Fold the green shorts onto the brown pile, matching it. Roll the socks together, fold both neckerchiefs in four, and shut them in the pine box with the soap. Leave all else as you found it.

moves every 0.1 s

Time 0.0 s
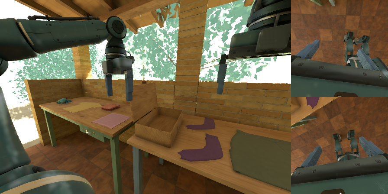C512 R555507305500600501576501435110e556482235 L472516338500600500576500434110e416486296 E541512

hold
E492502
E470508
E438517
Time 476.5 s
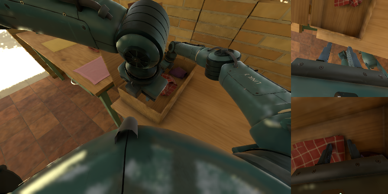C552 R524616402475596513560505580044e559545326 L493563308495594534580524445044e422501300 E492552

hold
hold
R500501500
R500502500
R500502500
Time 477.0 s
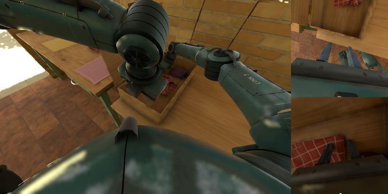C552 R524617402475596513560505580044e558546325 L493563308495594534580524445044e422501300 E492552

R500501500
hold
hold
R500502500
R500503500
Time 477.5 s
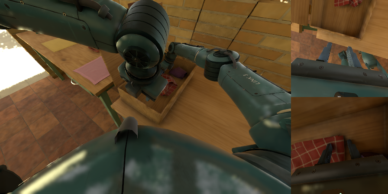C552 R524617402475596513560505580044e558546325 L493563308495594534580524445044e422501300 E492552

hold
hold
R500503500
R500504500
hold
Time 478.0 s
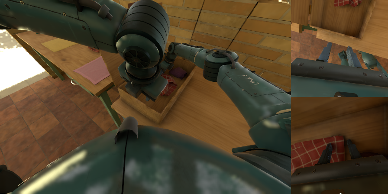C552 R524617403475596513560505580045e558547326 L493563308495594534580524445044e422501300 E492552

hold
R499504498500500500493
R498504497500500500487
R497504496
R498504497500500500488
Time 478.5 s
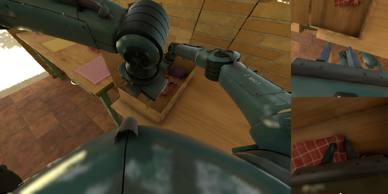C552 R523617402475596513560505580032e559546326 L493563308495594534580524445044e422501301 E492552

R499504497
R499504497500500499493
R498504497
R498505497500500500490
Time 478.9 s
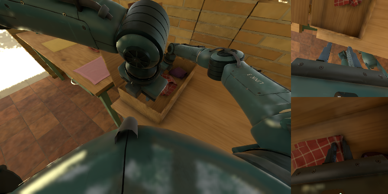C552 R522617400475596513560505580019e561545325 L493563308495594534580524445044e422501300 E492552

R498505496500500500490
R499505497500500500495
R499505497499500500495
hold
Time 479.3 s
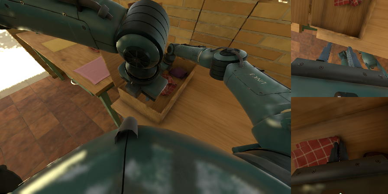C552 R521617400474596513560505580004e563545325 L493563308495594534580524445044e422501300 E492552

R500505498
hold
R500505499500500499490
hold
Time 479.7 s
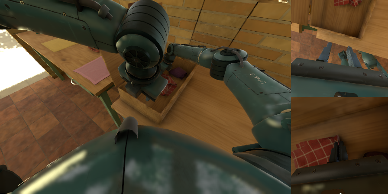C552 R521617400475596513560505580003e563545325 L493563308495594534580524445044e422501300 E492552

hold
R500500498
R501494498
R501485498
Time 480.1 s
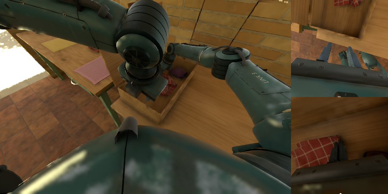C552 R521615399475596513560505580003e564544325 L493563308495594534580524445044e422501300 E492552

R502477498
R503472496499502501500
R503470493498505501500
R503468489498506501500e520476497
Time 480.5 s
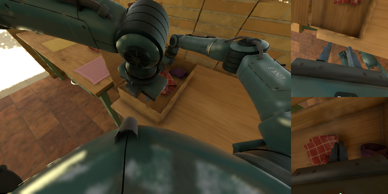C552 R522603396475596513563506577003e570537324 L493563308495594534580524445044e422501300 E492552

R504468487498505501500e520476494
R504469485498505501500e520479493
R504471485498505501500e519482492
R503470486498506501500e516481492
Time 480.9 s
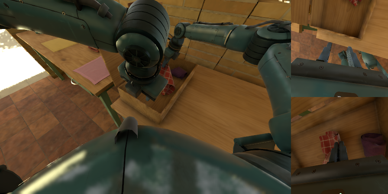C552 R524590390475596513569509572003e579528322 L493563308495594534580524445044e422501300 E492552

R503470486498506501500
R502471487497509501500
R503471489496513502500
R503470489495516503500
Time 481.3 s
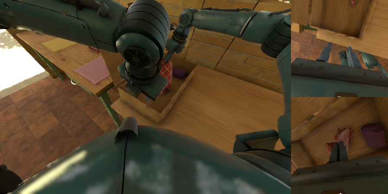C552 R525577385474596512579513559003e584521318 L493563308495594534580524445044e422501300 E492552

R502470489495516504500
R502470490495516504500e508484492
R502471490495516504500e507484492
R502473491495517503500e505485493
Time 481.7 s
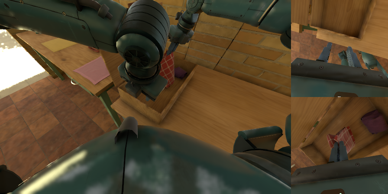C552 R526564380472595512590522537003e588514315 L493563308495594534580524445044e422501300 E492552

R502476492495516503500
R501479493495516503500
R501482494495516504500
R501483495495516504500
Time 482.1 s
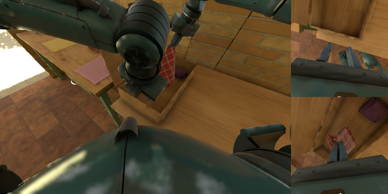C552 R527555378470595512595529513003e590510312 L493563308495594534580524445044e422501300 E492552

R501485496494516503500
R500486497494516503500
R500487497494516503500
R501488496494516503500
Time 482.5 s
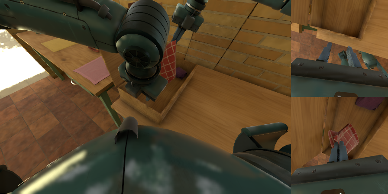C552 R527549376469594511594533487003e591508311 L493563308495594534580524445044e422501300 E492552

R501489497494516503500e501493496
R500490497494516503500e500492496
R500491498494516503500e500493497
R500492498494516503500
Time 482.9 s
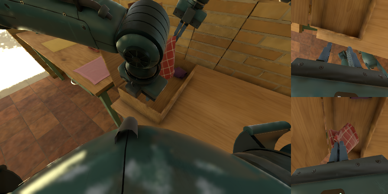C552 R527545375467594510586534462003e591505310 L493563308495594534580524445044e422501300 E492552

R500493499495515503500
R500495499495514503500
R500497499495513503500
R500499500496510502500
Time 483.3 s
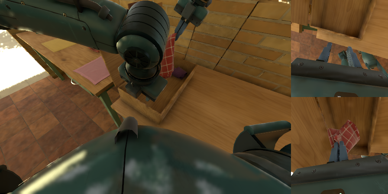C552 R527543374465593510575534443003e591504309 L493563308495594534580524445044e422501300 E492552

R500500500498506501500
R500500500
R500500500500501500500
hold
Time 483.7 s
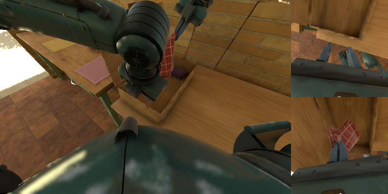C552 R527543374465593510572534440003e591504309 L493563308495594534580524445044e422501300 E492552

R500500500
hold
hold
hold
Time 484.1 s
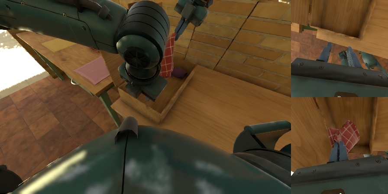C552 R527543374465593510573534440003e591504309 L493563308495594534580524445044e422501300 E492552

hold
hold
hold
hold
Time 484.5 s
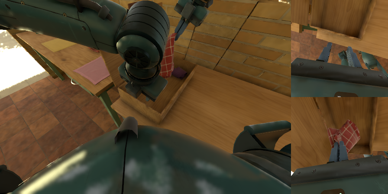C552 R527543374465593510573534440003e591504309 L493563308495594534580524445044e422501300 E492552

hold
hold
hold
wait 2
R500500500501498500500 L500501501500500499500
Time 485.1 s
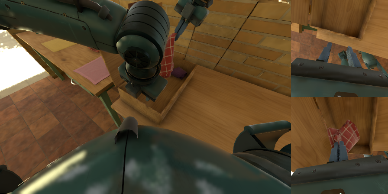C552 R527543374465593510573534440003e591504309 L493563308495594534580524445044e422501300 E492552

R500500500502495499500 L500501502501500498500
R501500499503491499500 L501502504502501496500
R501500499504488498500 L501502505502501495500
R501500499506486498500 L501503507502501494500
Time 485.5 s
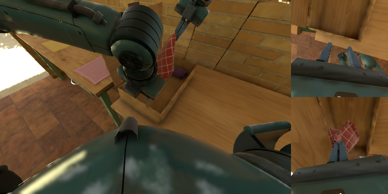C552 R528544374465593510580535451003e592505309 L493564310500593536581521445044e419502300 E492552

R500500499506484498500e501499498 L501503507503501494500
R501500498506483497500 L501503508503502493500
R501499498507483497500 L502503508503502493500
R500499499507483497500 L501503508503501493500
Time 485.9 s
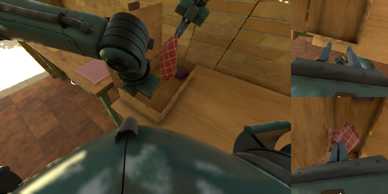C552 R528543373466594511590535476003e592505309 L494565313510591540581516444044e414505300 E492552

R501500499506483498500 L502503507503501493500
R501500499506483498500 L501503507503501493500
R501500498507484497500 L501503507503502493500
R500500498507483497500 L502503508503502493500
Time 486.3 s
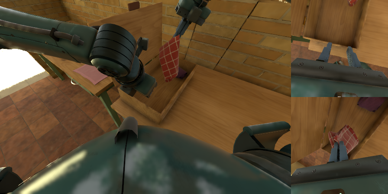C552 R528543373467594512594533502003e593506309 L494567316520588543581510442044e409509299 E492552

R500500498506483497500 L502503508504501493500
R501501499506483497500e502500498 L502503507504501493500
R501500499507483498500 L502502507503501494500
R500499498507483498500 L502501507503501494500
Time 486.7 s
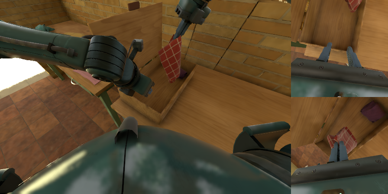C552 R529543372467594513591528530003e594507308 L495568319530583547581504441044e404514299 E492552

R500500498506483497500 L502502507503502493500
R500500499506483497500 L501502507503501494500
R500500499506484497500 L501502507504501495500
R501500498507484496500 L502502508504500496500
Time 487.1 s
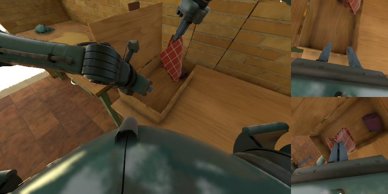C552 R529543372468594514582520554003e595508308 L496568322538577551580500440044e400518298 E492552

R501500498507483496500e502498498 L502502508504500497500
R501500498506483496500 L501502507504500497500
R501500498506483496500 L501502507504500497500
R500500498506483496500 L501502507504500497500
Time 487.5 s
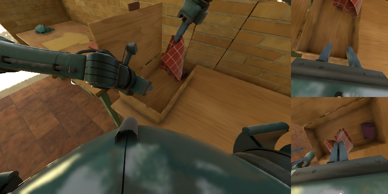C552 R529543371470594515567509574003e596508308 L497570325541573555580500440044e399521298 E492552

R500500498506483496500 L501502507504500497500
R500500497506484496500 L501502507504500497500
R500500497506484496500 L502501507504500497500e500505500
R500500498506483496500 L502501507504500497500e500505500
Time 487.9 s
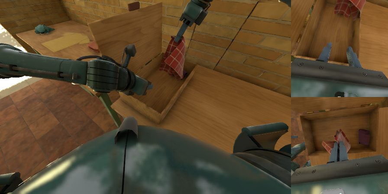C552 R529543370472594517547498589003e596509308 L497570328544567559580500440044e398524298 E492552

R500500498506483496500 L502501507504500497500e499507500
R500500498507483497500 L501502507504500497500e497508499
R501500498507484497500e503500497 L501501507504500497500
R501499498506485497500 L502501506504500497500
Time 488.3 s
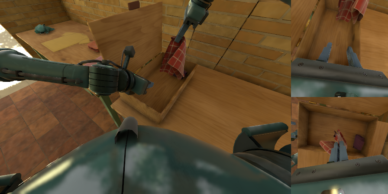C552 R529543369472594519523487597003e597509307 L498570331547562563580500440044e397527297 E492552

R499499498505487497500 L502500505503500498500
R499501499503490497500 L501501504502500498500
R500500499502493498500 L501500503502500499500
hold
